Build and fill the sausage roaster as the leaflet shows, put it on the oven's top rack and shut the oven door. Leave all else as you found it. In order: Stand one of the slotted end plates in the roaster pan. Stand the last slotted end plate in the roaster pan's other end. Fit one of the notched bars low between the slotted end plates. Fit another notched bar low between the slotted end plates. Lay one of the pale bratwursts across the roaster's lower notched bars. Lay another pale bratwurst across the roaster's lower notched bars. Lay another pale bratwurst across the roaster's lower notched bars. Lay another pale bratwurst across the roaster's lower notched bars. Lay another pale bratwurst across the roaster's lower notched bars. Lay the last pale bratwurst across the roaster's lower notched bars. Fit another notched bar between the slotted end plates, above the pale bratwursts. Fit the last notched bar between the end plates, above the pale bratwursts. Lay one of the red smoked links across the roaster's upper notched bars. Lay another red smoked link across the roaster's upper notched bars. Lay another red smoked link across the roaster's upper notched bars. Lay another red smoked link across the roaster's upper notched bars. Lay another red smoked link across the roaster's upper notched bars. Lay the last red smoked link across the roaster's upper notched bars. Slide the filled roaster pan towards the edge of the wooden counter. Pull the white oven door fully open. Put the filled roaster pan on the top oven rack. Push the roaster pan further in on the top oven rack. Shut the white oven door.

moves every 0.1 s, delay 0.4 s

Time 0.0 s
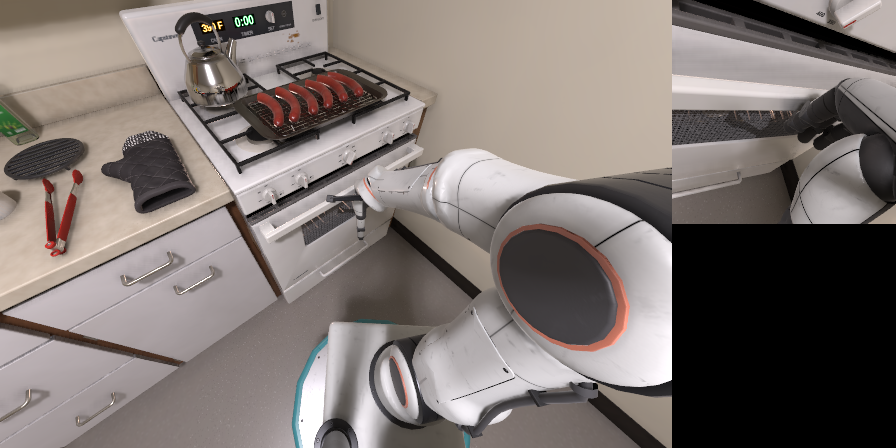C554 R515659378500600500505500600136t521485675i530648677m506649678r482650673l460647646e534532264 E503553

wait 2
Ri501500500m501500500r500485502l500497502
Ri503500500m502500500r501441491l502469509
Rm503500500r502417458l509424494
Ri502501500r503433425l510416454
Rr502471437l506449436
Rl501487453
R500500500r501500493l500501482
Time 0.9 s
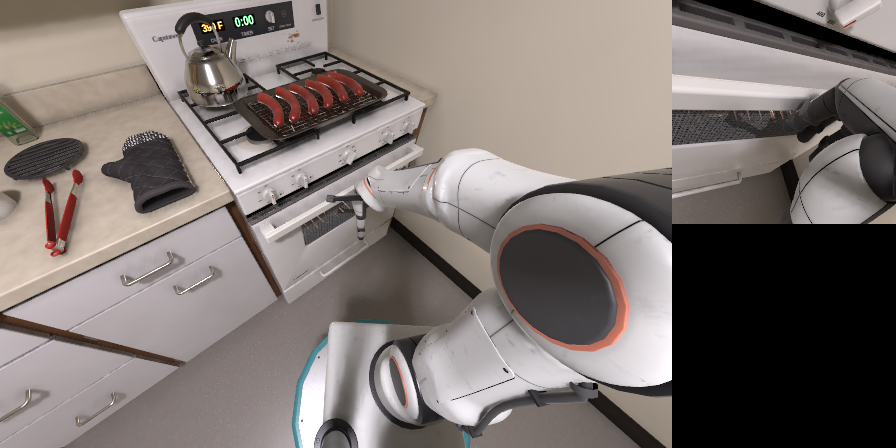C554 R515659378500600500505500600136t521485675i533648677m508649678r483585659l464605654e534532264 E503553

Rr501500497l500502494
R501498499l501501496
R501493499e500494499
R500488500l501500498e500488501
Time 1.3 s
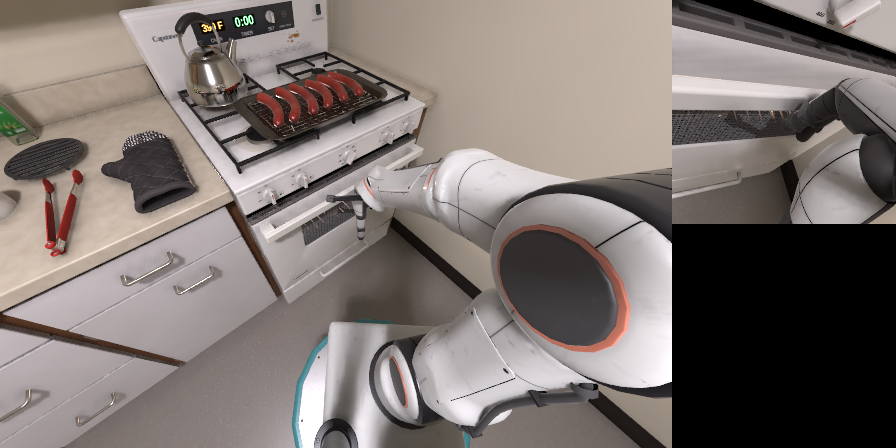C554 R515659378500600500505500600136t521484675i533648677m509649678r486557596l469554589e534532264 E503553

R500482500e500482501
R501478499e500480499
R501473500e501479497
R500475500e501479497
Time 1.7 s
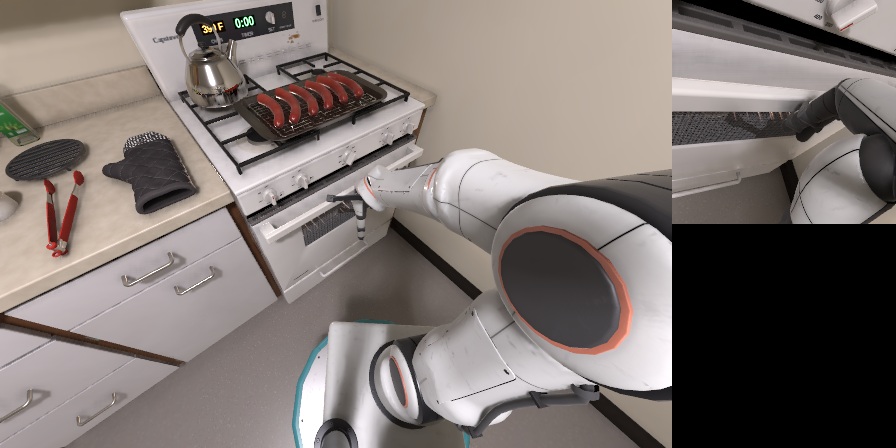C554 R515659378500600500505500600136t521484675i533648677m509649678r486557594l470555585e534532264 E503553

R500479499e500480499
R501480499e500480500
R501479500e500480500
R500479500e500480500
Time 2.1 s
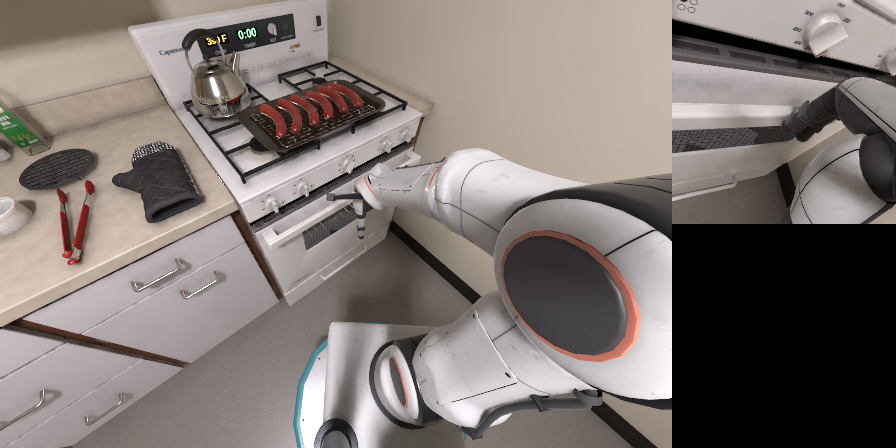C554 R515657378500600500505500600136t521484675i533648677m509649678r486557594l470555585e534533263 E503553

R500480500e500480501
R501480500e500480501
R501479500e500480500
R500480499e500480500
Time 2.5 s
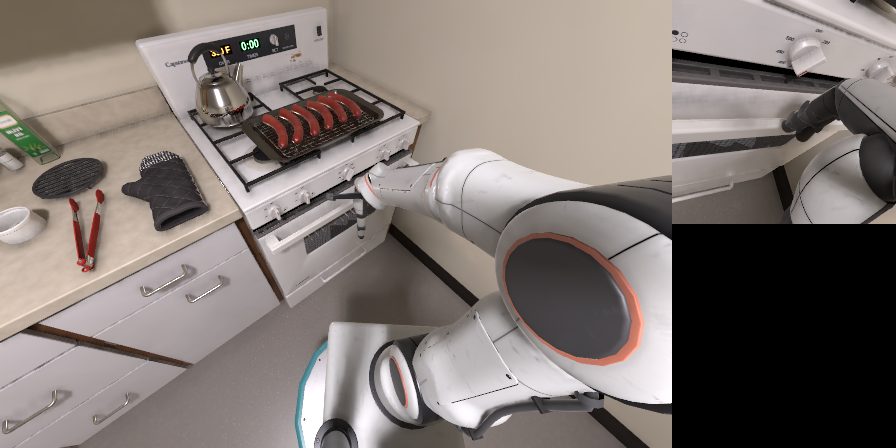C554 R515657378500600500505500600136t521484675i533648677m509649678r486557594l470555585e534531263 E503553

R500481499e500480501
R501480499e500479501
R501478500e500479500
R500479500e500479500
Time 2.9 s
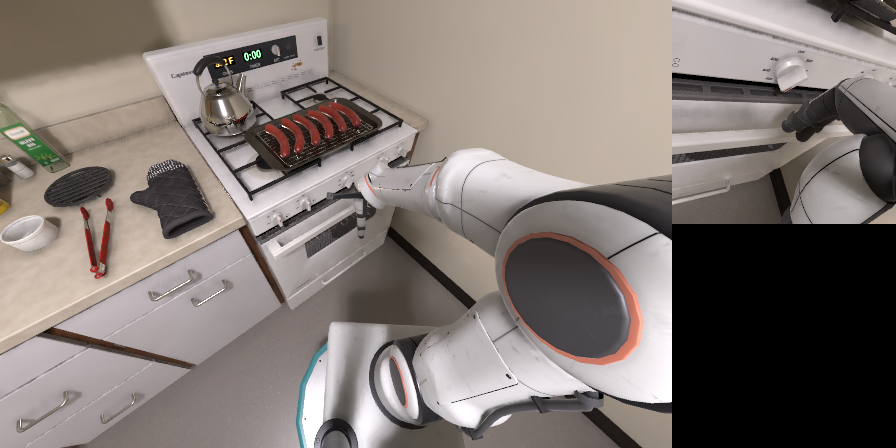C554 R515657378500600500505500600136t521484675i533648677m509649678r486557594l470555585e534533263 E503553

R500480499e500480500
R501481499e500479501
R501485500e499480504
R500491500e499486504
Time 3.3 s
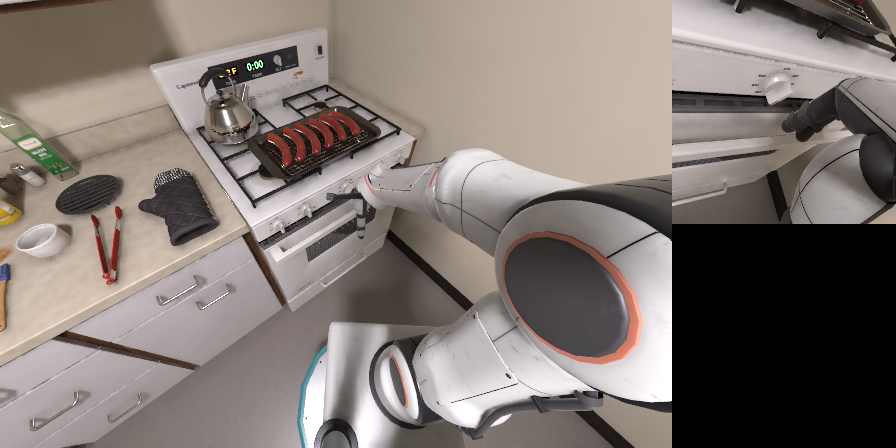C554 R515657378500600500505500600136t521484675i533648677m509649678r486557594l470555585e534532263 E503553

R500496499e500494501
hold
hold
hold
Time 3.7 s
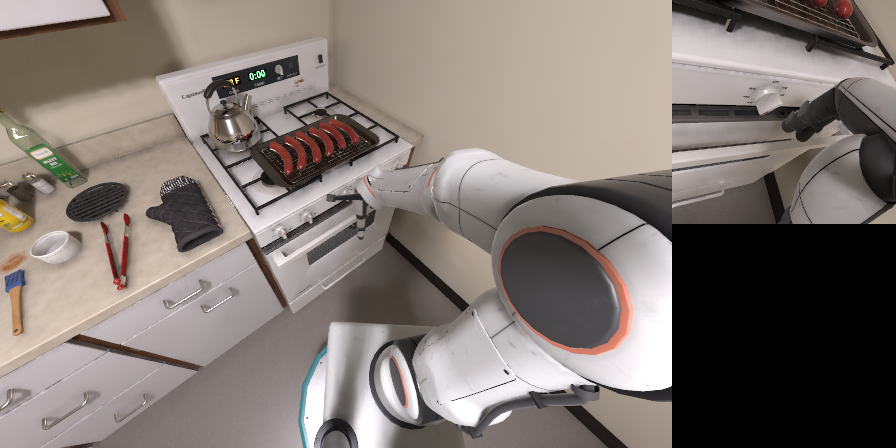C554 R515659378500600500505500600136t521484675i533648677m509649678r486557594l470555585e534532264 E503553

R500497500500501500500i501499500
R497486502500506500500t500506502i501494501m500494500
R494473504501511500500t500511501i500489500m500488500
R492467504501515500500t500511501m500488500
R492468503501517501500t500511500i500496498m500488500
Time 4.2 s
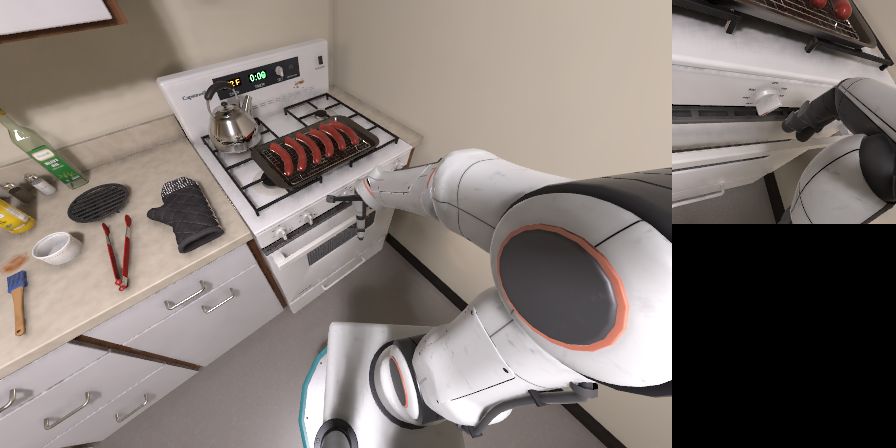C554 R515659378500600500505500600136t521484675i533648677m509649678r486557594l470555585e534532264 E503553

R493472502501518501500t500511500i500494499m500488500
R493476501500518501500t500512500i500489500m500488500
R493480500500517501500t500511500i500488500m500488500
R494484499500517501500t500511500i500488500m500488500
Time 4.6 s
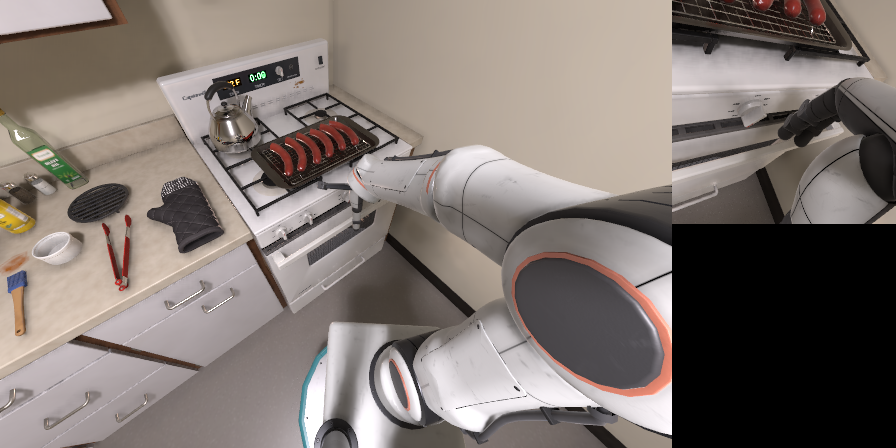C554 R513648380500600502524498597118t522496677i533635678m509637678r486557594l470555585e535531259 E503553

R495486499501518501500t500510500i500488500m500488500
R496488498501518501500t500509500i500488500m500488500
R496488497501518501500t500509500i500488500m500488500
R496489497501518501500t500509500i500488500m500488500
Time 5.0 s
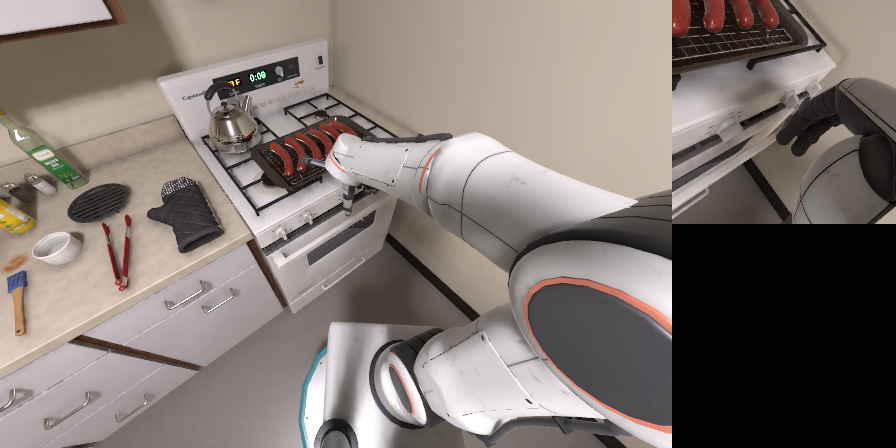C554 R510638380498600504549498587089t522511677i533622678m509620678r486557594l470555585e534531260 E503553

R497490497501518501500t500510500i500488500m500488500
R497490496501518501500t500510500i500488500m500488500
R498489495501518501500t500511500i500488500m500488500
R498489494501517501500t500511500i500488500m500494500
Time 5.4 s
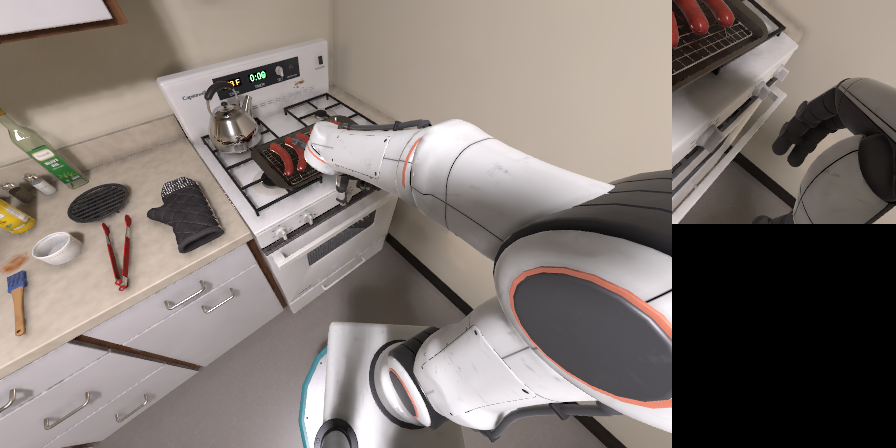C554 R507632379497600507572497570061t522523677i533606678m509604678r486557594l470555585e533532263 E503553

R498489494502517501500t500511500i500494500m500494500
R497488493502518501500i500499500m500499500
R497487492502518501500t500507498i500495499m500494498r499501498l500500499
R498486492502517501500t500502500i500498500m500498500r499501500l500501500
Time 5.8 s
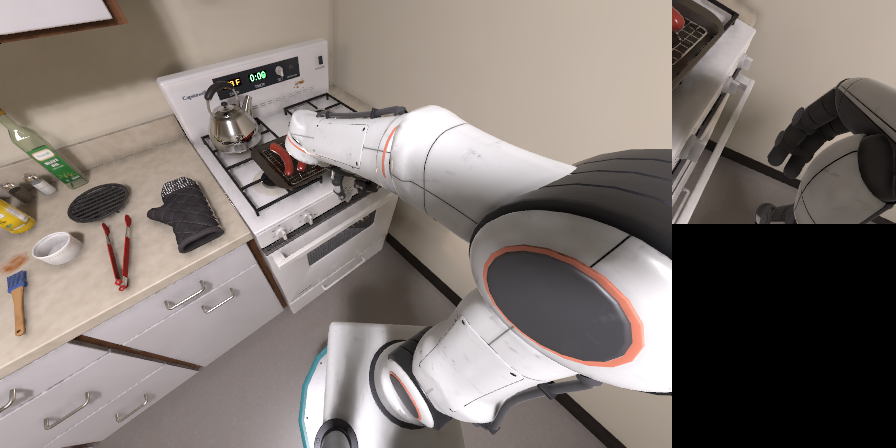C554 R506628378498599511588497547033t522536677i533590678m509589678r486557594l470555585e530532267 E503553

R497485491503518502500t500503499i500498499m500499499l500501500
R497485491503518502500t501513497i499495498m500495498r500500498l500500498
R498487492502515502500t500501500i500501500m500501500r500500501l500499500
R498491493501511501500t500502500i500499500m500499500r501500500l501499500
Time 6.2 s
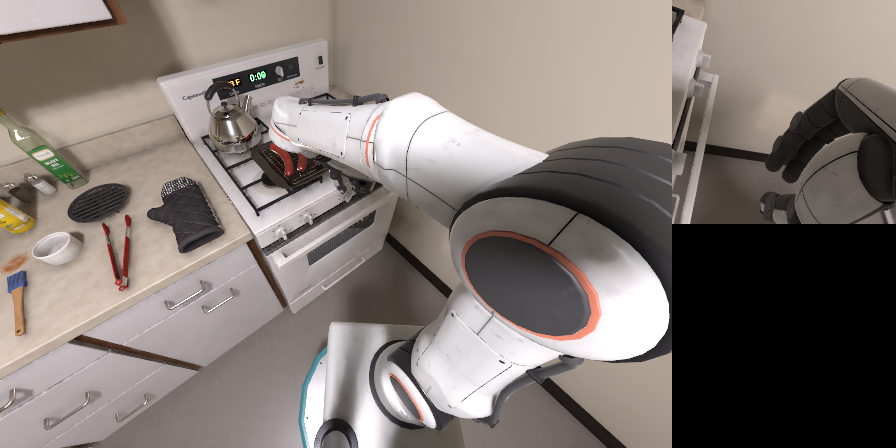C554 R505621375500599516598497519015t522547676i533583678m509583677r486557593l470556584e528532270 E503553

R499495496t500508498i499496499m500496499r500501497l501501497
R500498498500502500500t501515495i499492498m500492497r500500496l501501496
Rt499495502i501504502m500504502r500500502l500500502
Ri501507502m500507503r500500503l500500503
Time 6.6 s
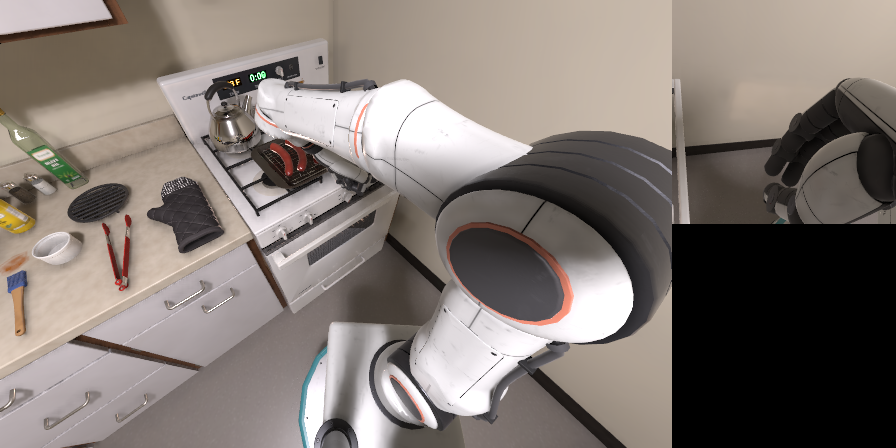C554 R503616372501598520600500496010t522551675i533582677m509583677r486557593l470555584e526533271 E503553

Rr500500503l500500503
Rt500496501l500500501
R502499499
hold
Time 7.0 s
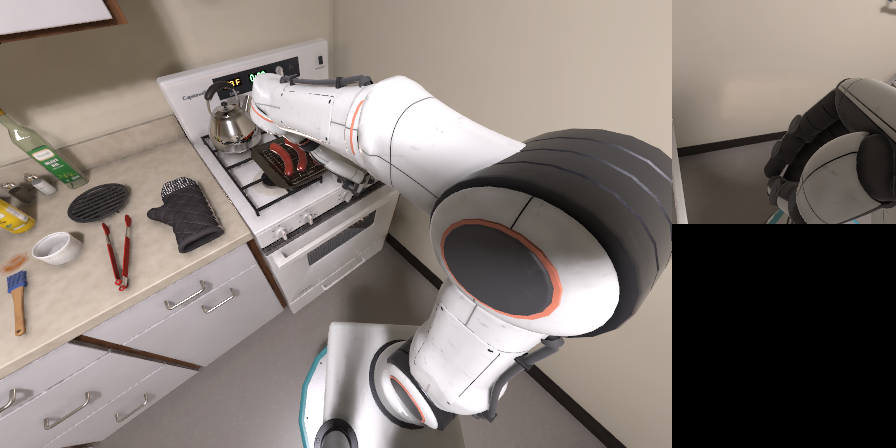C554 R503615371502598521600499494004t522556675i533581678m509581677r486557592l470556583e526533272 E503553

hold
hold
B500500499
B500498496
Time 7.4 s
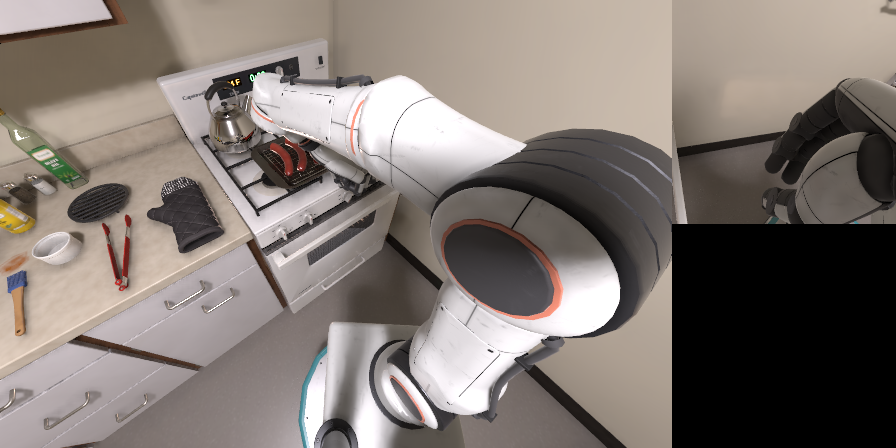C554 R503615371502598520600499494014t521549677i533584678m509584678r486557594l469556585e526533271 E503553

B501496491
B501494487
B501492482
B501491477
B502489473
B502487469
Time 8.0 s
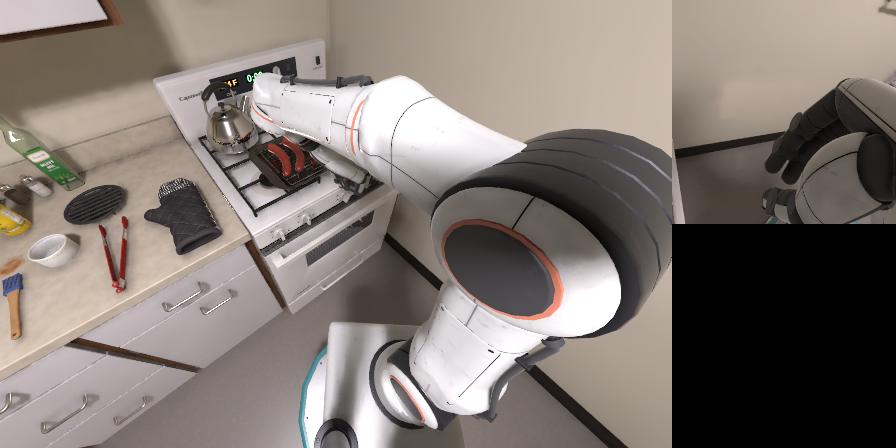C554 R503615371502598520600499494014t521549677i533584678m509584678r486557594l469556585e527533271 E503553

B503484464
B503483459
B503481456
B502480453
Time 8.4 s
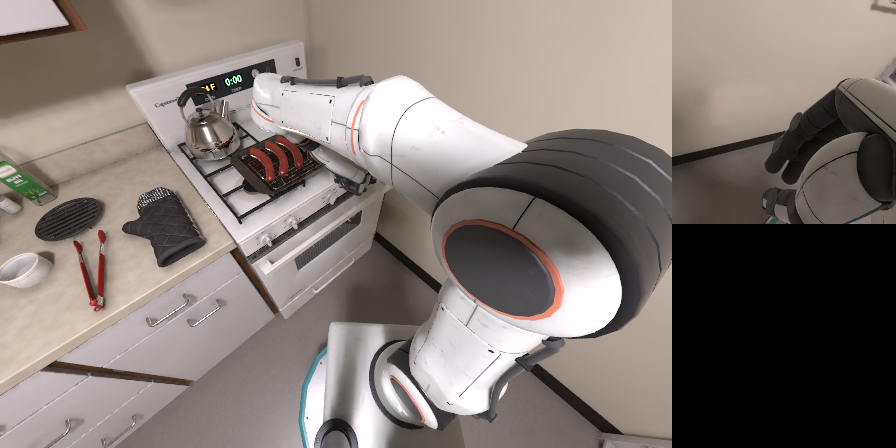C554 R503615371502598520600499494014t521549677i533584678m509584678r486557594l469556585e528533272 E503553

B503479449
B503477445
B503475442
B503474438
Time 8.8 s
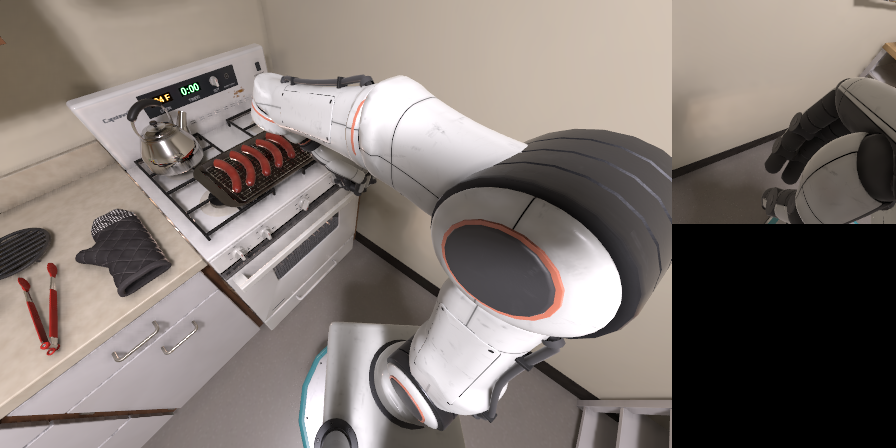C554 R503615371502598520600499494014t521549677i533584678m509584678r486557594l469556585e526533271 E503553

B504472434
B504471431
B503470430
R501499499 B503469428
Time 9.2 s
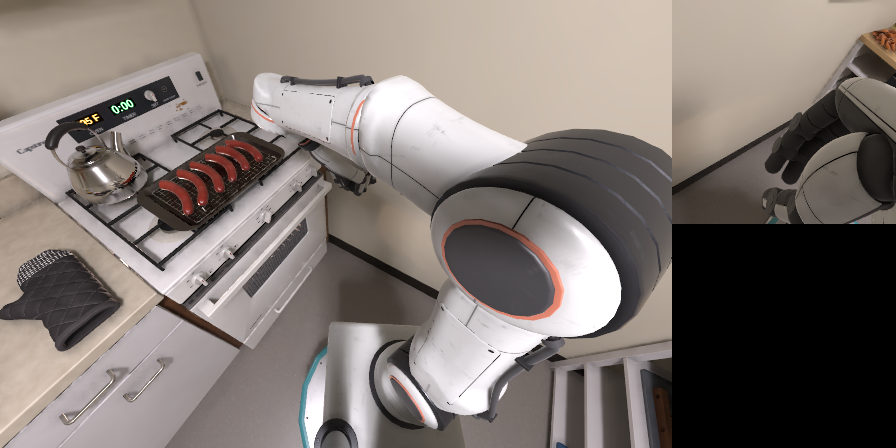C554 R503615371502598520600499494014t521549677i533584678m509584678r486557594l469556585e528533272 E503553

B504468425
B504468423
B504466421
B503466421
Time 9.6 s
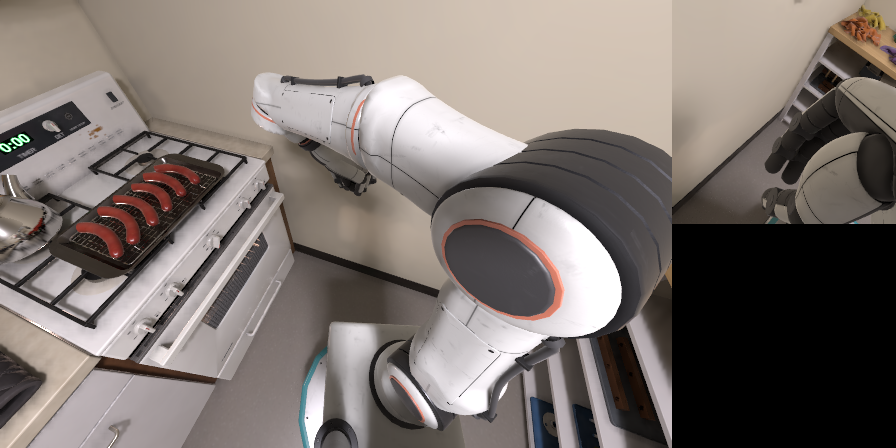C554 R503615371502598520600499494014t521549677i533584678m509584678r486557594l469556585e526533271 E503553

B503464416
B504465418
B504464414
B504464414
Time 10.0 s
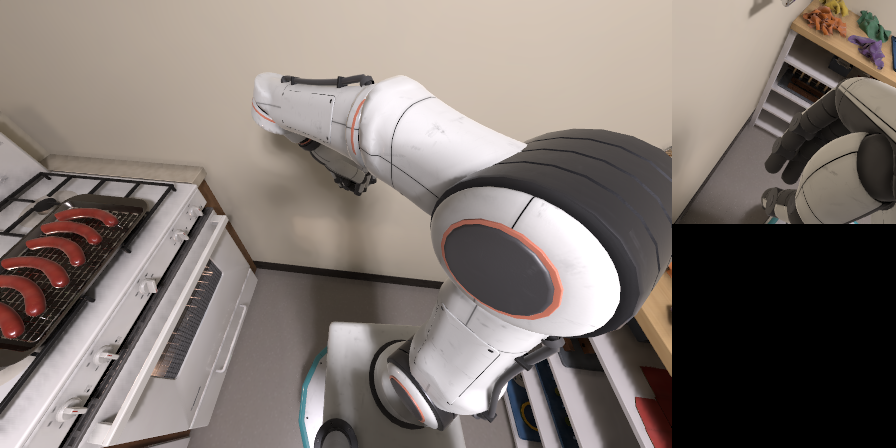C554 R503615371502598520600499494014t521549677i533584678m509584678r486557594l469556585e530533272 E503553

B504464414
B504464415
B503463414
B503464417
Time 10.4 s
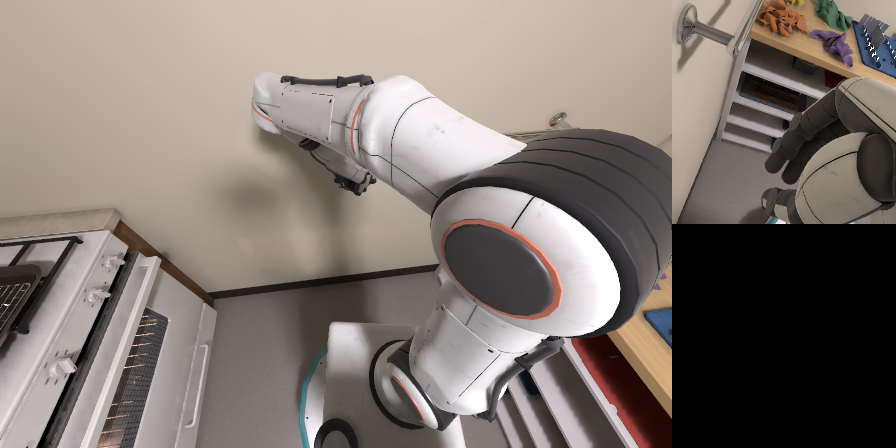C554 R503615371502598520600499494014t521549677i533584678m509584678r486557594l469556585e526533271 E503553

B504464416
B504465415
B504465417
B503466420
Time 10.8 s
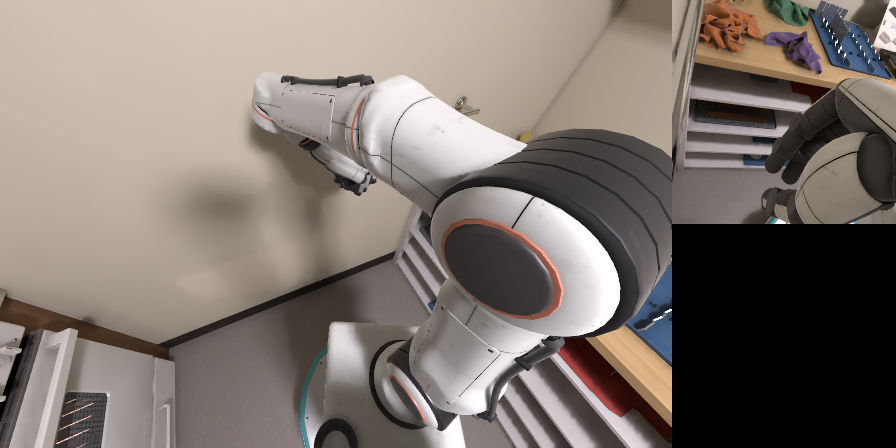C554 R503615371502598520600500494014t521549677i533584678m509584678r486557594l469556585e529533272 E503553

B503466421
B504468424
B504468424
B504469426
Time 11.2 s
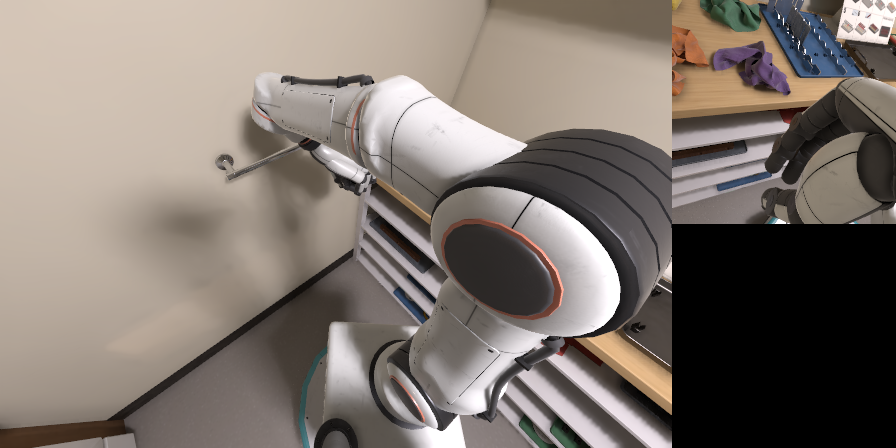C554 R503615371502598520600500494014t521549677i533584678m509584678r486557594l469556585e526533271 E503553

B503469428
B503472434
B503473435
B504474437
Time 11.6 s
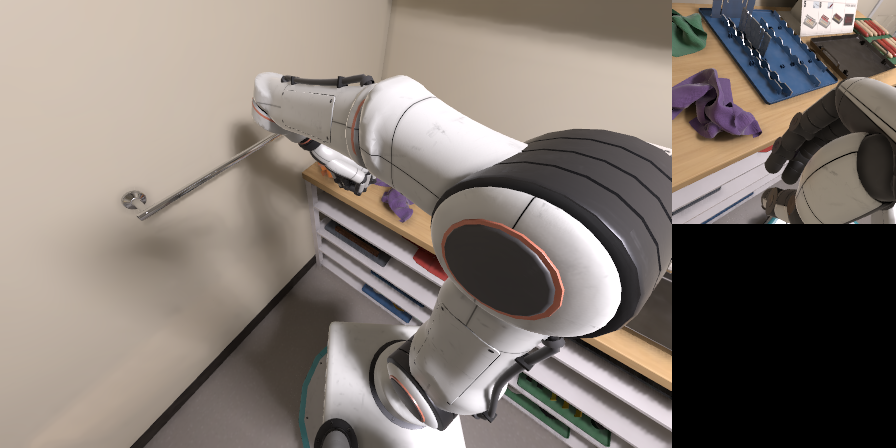C554 R503615371502598520600499494014t521549677i533584678m509584678r486557594l469556585e529533272 E503553

B503475442
B503476445
B503478448
B503481453
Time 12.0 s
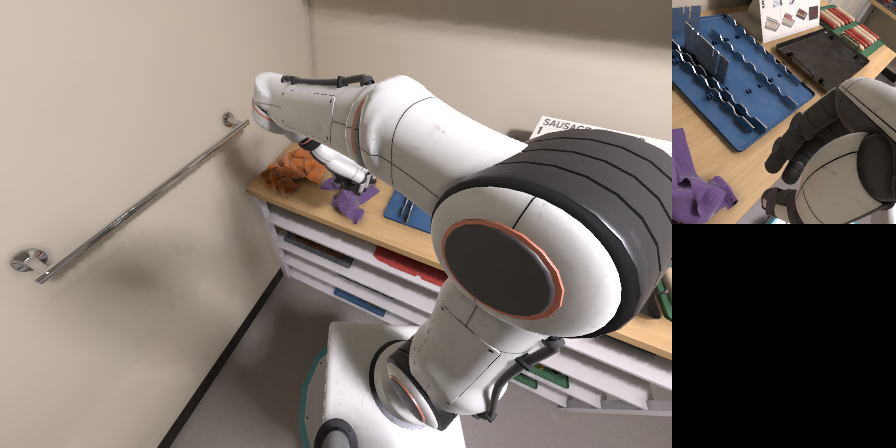C554 R503615371502598520600500494014t521549677i533584678m509584678r486557594l469556585e528533272 E503553

R500499499500500500500 B502482456
B502483460
B502485465
B503487469
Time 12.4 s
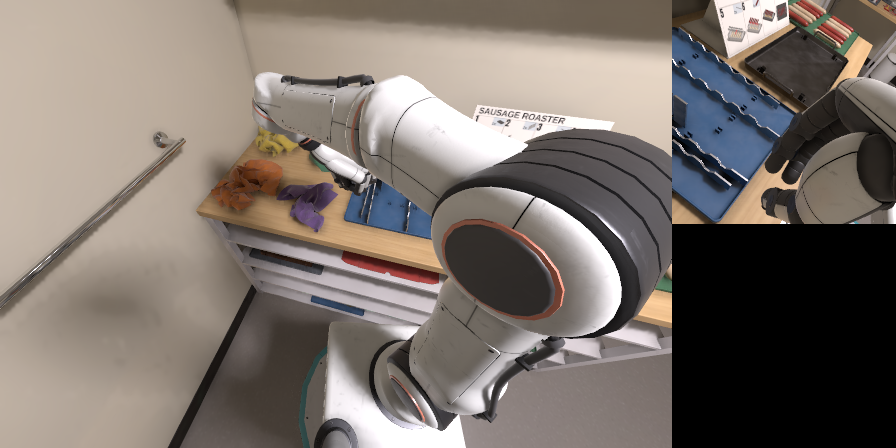C554 R503615371501598520600500494014t521549677i533584678m509584678r486557594l469556585e527533271 E503553

B502488473
B501490477
B501493482
B501495487
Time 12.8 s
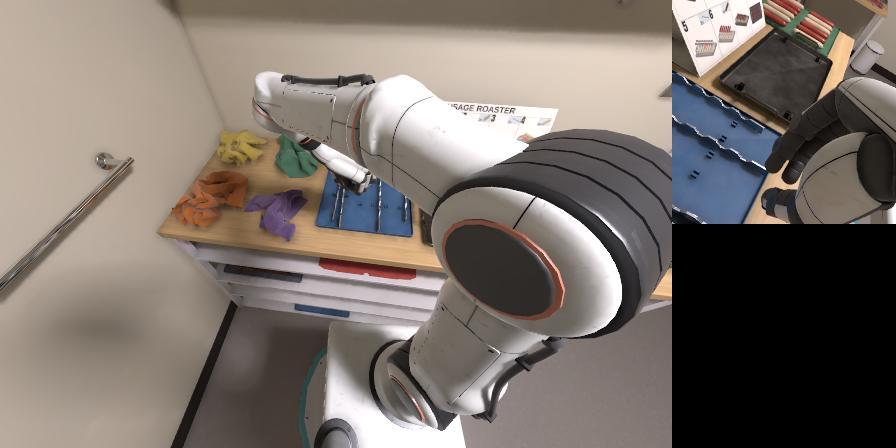C554 R503615371501598520600500494014t521549677i533584678m509584678r486557594l469556585e527533272 E503553

B501496491
hold
hold
hold
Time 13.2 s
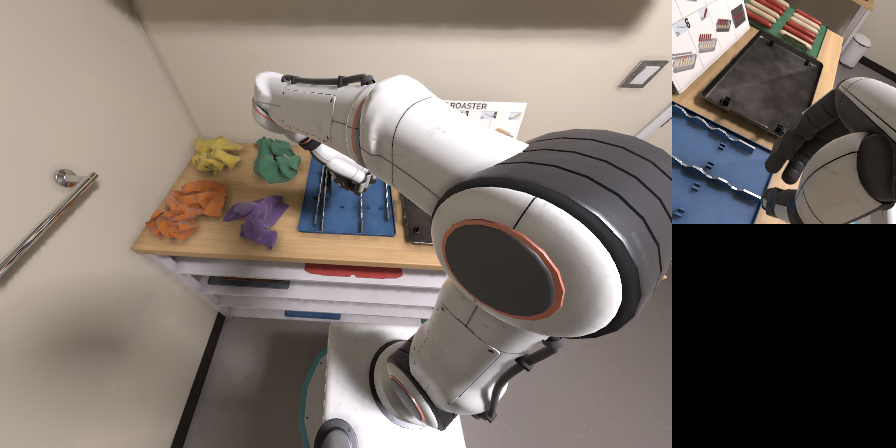C554 R503615371501598520600500494014t521549677i533584678m509584678r486557594l469556585e527533271 E503553

hold
hold
R501517499
R501535499
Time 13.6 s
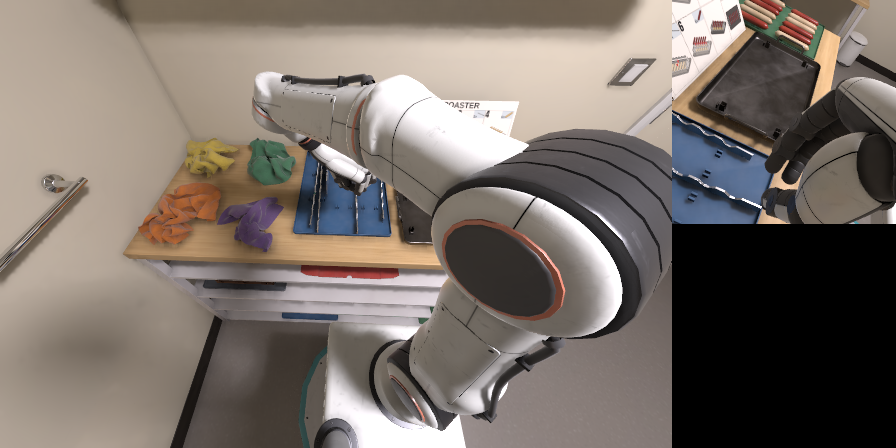C554 R503615371501598520600500494014t521549677i533584678m509584678r486557594l469556585e526533271 E503553

R501547499
R501548502
R497540514
R493529528
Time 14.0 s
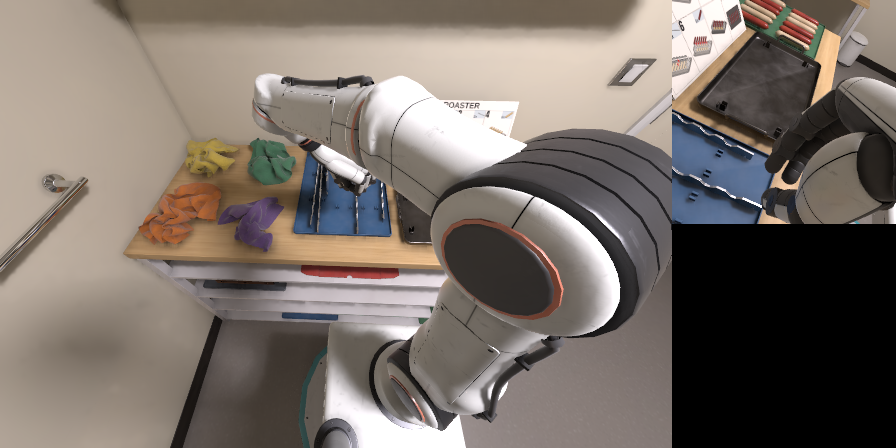C554 R503620371501598520600500494014t521549677i533584678m509584678r486557594l469556585e525533273 E503553

R489514541
R488503548
R487498551
R486497551
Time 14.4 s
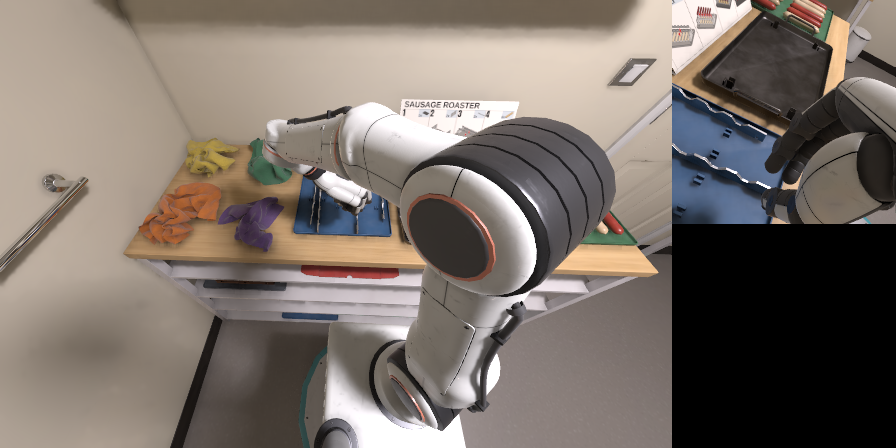C554 R502639376502598520600499494014t521549677i533584678m509584678r486557594l469556585e519536283 E503553

R487497551
R486497551
R487497550
R487497549
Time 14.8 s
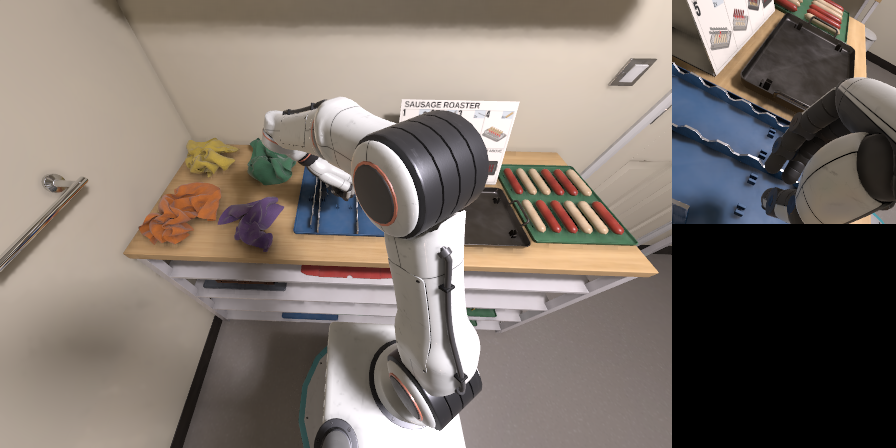C554 R496642397502598519600499494014t521549677i533584678m509584678r486557594l469556585e510545300 E503553

R489497543
R492498532
R496497518
hold
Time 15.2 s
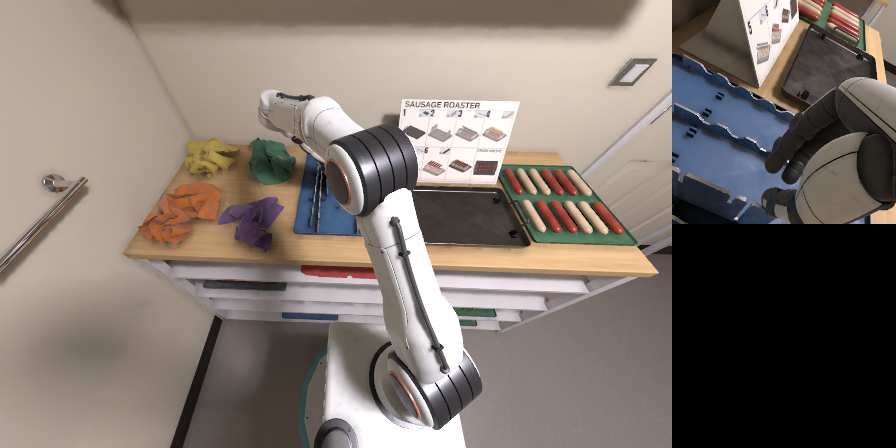C554 R490641419502598519600499494014t521549677i533584678m509584678r486557594l469556585e503561317 E503553

hold
R501498499
R501501499
R501508497501498501500
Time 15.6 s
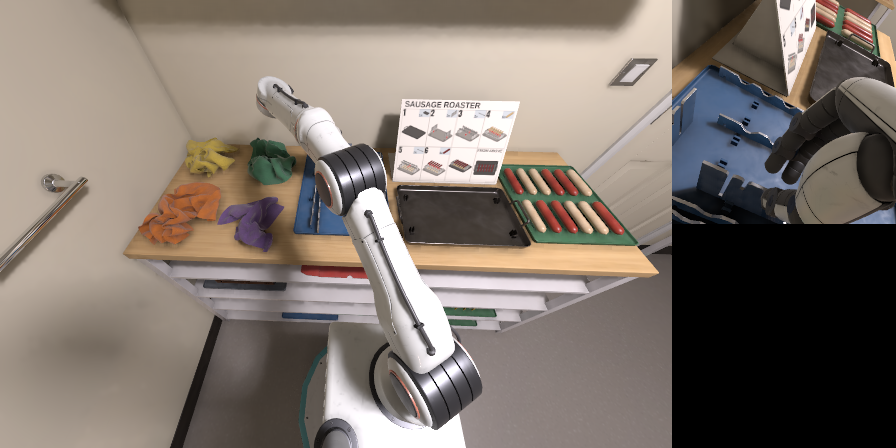C554 R487641431502598519600499494014t521549677i533584678m509584678r486557594l469556585e500571324 E503553

R501516494501497501500
R501519495
R500518497500499500500
R501517499
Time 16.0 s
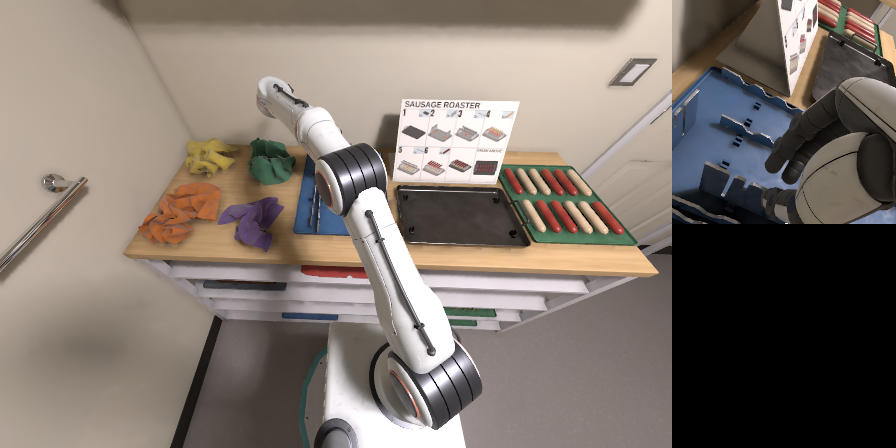C554 R487642431501598520600500495014t521549677i533584678m509584678r486557594l469556585e501569323 E503553

R501515499
R501508499
hold
hold
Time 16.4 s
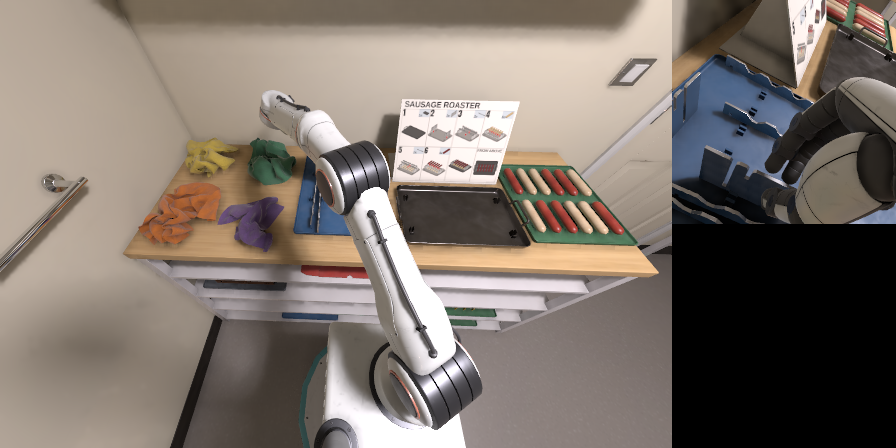C554 R486650430500598520600500498014t521549677i533584678m509584678r486557594l469556585e501569322 E503553

hold
Rt500504500i500498500m500497500
R501499500t500506500i500495500m500495500
Rt500506500m500495500
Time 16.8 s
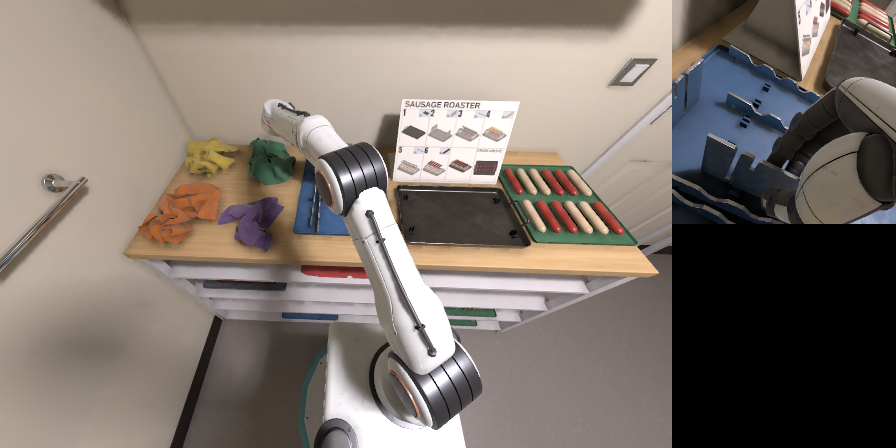C554 R486653430500598521600500498014t521549677i533584678m509584678r486557594l469556585e501569323 E503553

R501499500t500505500i500495500m500494500
R501498500t500505500i500495500m500494500
R501499501t500501500i500495500m500499500
Rt500504498i500499499m500498498
